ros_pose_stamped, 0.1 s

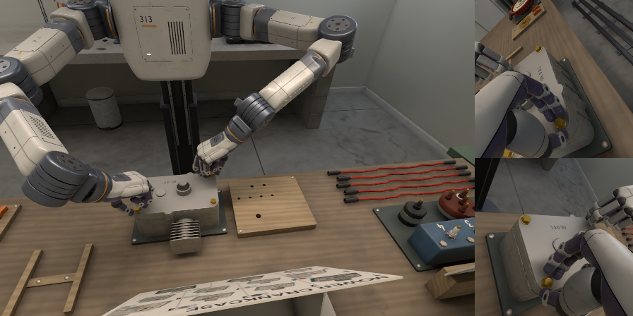R 561 -86 118, -3 4 -100, -71 70 5, 17, tips 15 31 124, 24 63 125, 6 63 125, -10 40 66, -22 39 60. L 460 105 118, 0 -4 -100, -3 100 -4, 16, tips 16 -31 124, 24 -63 125, 7 -63 125, -10 -40 66, -22 -39 60. Base. Camera 991 80 604, -76 14 -63, 16 99 3
right_pose: {position: {x: 0.5615, y: -0.0862, z: 0.1184}, orientation: {x: 0.386, y: -0.922, z: -0.023, w: 0.005}}
right_gripper: {position: 0.0175}
right_thumb: {thumb_x: 0.0151, thumb_y: 0.0307, thumb_z: 0.1240}
right_index: {index_x: 0.0236, index_y: 0.0632, index_z: 0.1254}
right_middle: {middle_x: 0.0059, middle_y: 0.0632, middle_z: 0.1253}
right_ring: {ring_x: -0.0095, ring_y: 0.0396, ring_z: 0.0657}
right_little: {little_x: -0.0216, little_y: 0.0386, little_z: 0.0598}
left_pose: {position: {x: 0.4597, y: 0.1054, z: 0.1184}, orientation: {x: -0.015, y: 1.000, z: -0.022, w: 0.001}}
left_gripper: {position: 0.0165}
left_thumb: {thumb_x: 0.0155, thumb_y: -0.0311, thumb_z: 0.1238}
left_index: {index_x: 0.0240, index_y: -0.0625, index_z: 0.1250}
left_middle: {middle_x: 0.0067, middle_y: -0.0626, middle_z: 0.1249}
left_ring: {ring_x: -0.0096, ring_y: -0.0403, ring_z: 0.0658}
left_little: {little_x: -0.0217, little_y: -0.0386, little_z: 0.0597}
base: {forward: 0.0000, left: 0.0000, turn_left: 0.000}

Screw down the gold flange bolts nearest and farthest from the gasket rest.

right_pose: {position: {x: 0.5624, y: -0.0859, z: 0.1186}, orientation: {x: 0.500, y: -0.866, z: -0.017, w: 0.009}}
right_gripper: {position: 0.0176}
right_thumb: {thumb_x: 0.0149, thumb_y: 0.0308, thumb_z: 0.1245}
right_index: {index_x: 0.0235, index_y: 0.0631, index_z: 0.1255}
right_middle: {middle_x: 0.0059, middle_y: 0.0629, middle_z: 0.1253}
right_ring: {ring_x: -0.0096, ring_y: 0.0397, ring_z: 0.0653}
right_little: {little_x: -0.0214, little_y: 0.0386, little_z: 0.0599}
left_pose: {position: {x: 0.4595, y: 0.1048, z: 0.1186}, orientation: {x: -0.143, y: 0.990, z: -0.022, w: 0.005}}
left_thumb: {thumb_x: 0.0153, thumb_y: -0.0314, thumb_z: 0.1237}
left_index: {index_x: 0.0239, index_y: -0.0626, index_z: 0.1250}
left_middle: {middle_x: 0.0058, middle_y: -0.0622, middle_z: 0.1246}
left_ring: {ring_x: -0.0096, ring_y: -0.0405, ring_z: 0.0657}
left_little: {little_x: -0.0215, little_y: -0.0386, little_z: 0.0598}
base: {forward: 0.0000, left: 0.0001, turn_left: 0.000}
